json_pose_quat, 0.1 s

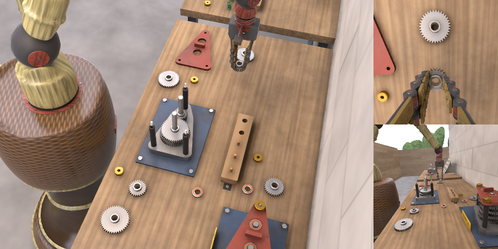R 638 167 925, 1 0 -100, 94 -34 1, 25. Camera 386 -898 2018, 4 59 -80, 100 -6 0
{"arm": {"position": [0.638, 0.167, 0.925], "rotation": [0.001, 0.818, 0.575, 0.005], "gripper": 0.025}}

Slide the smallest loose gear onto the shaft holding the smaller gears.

{"arm": {"position": [0.609, 0.141, 0.962], "rotation": [0.000, 0.818, 0.575, 0.001], "gripper": 0.016}}
